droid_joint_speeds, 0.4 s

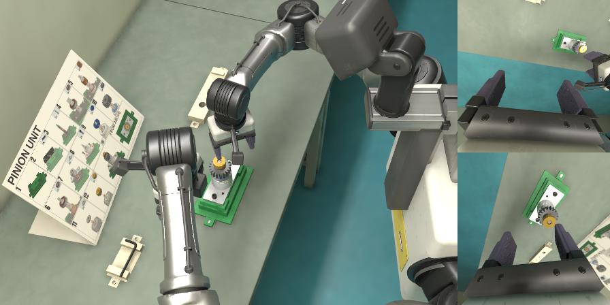R joints 65 53 -65 125 80 -102 135, 421 -234 220, 0 0 -100, 93 38 0, 70. L joints 99 19 -78 97 98 -99 -117, 492 6 399, 4 -8 -100, -29 -96 6, 94. Torso joints 451. Base. Camera 319 497 1285, 9 -55 -83, -100 -6 -6

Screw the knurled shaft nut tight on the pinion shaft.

done
